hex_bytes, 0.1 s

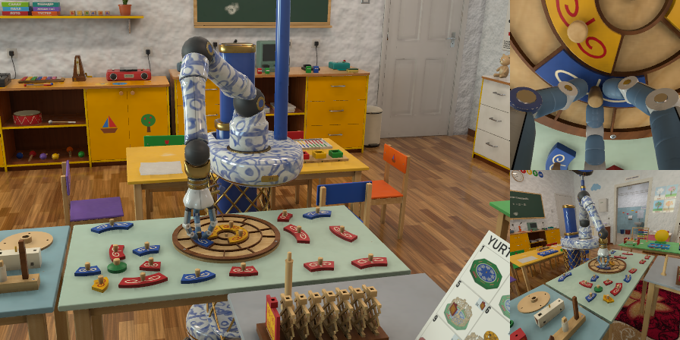R -158 700 1548, 1 100 0, 25 0 -97, 17, tips 0 -16 146, 14 9 146, -14 8 146. Base. Camera 1480, 0 31 95, 100 -1 0

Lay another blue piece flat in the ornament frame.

7FA7FF7967FE7FF80EC778007DA80081D80F8007E4814800800800800
